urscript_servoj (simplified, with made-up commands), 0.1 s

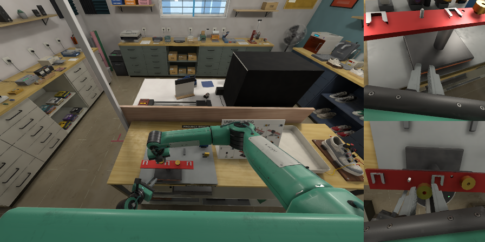R joints 65 1 -98 88 -115 82 79, 441 128 171, -1 0 -100, 22 -98 0, 28. L joints -36 0 0 114 -141 33 -50, 367 177 70, 74 -35 -58, -43 -90 -1, 14. Torso joints 919. Base. Head 1 47. Camera 133 3 850, 68 1 -73, 2 -100 0
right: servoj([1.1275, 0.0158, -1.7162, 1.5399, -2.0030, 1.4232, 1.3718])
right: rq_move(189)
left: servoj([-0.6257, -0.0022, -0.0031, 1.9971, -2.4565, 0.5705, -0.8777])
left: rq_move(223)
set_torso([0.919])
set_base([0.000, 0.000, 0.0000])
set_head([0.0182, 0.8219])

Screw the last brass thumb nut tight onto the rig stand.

right: servoj([1.1158, -0.0322, -1.7282, 1.5231, -2.0199, 1.4184, 1.3728])
right: rq_move(255)
left: servoj([-0.6249, -0.0030, -0.0034, 1.9966, -2.4577, 0.5710, -0.8776])
set_base([0.000, 0.000, -0.0001])
set_head([0.0179, 0.8204])
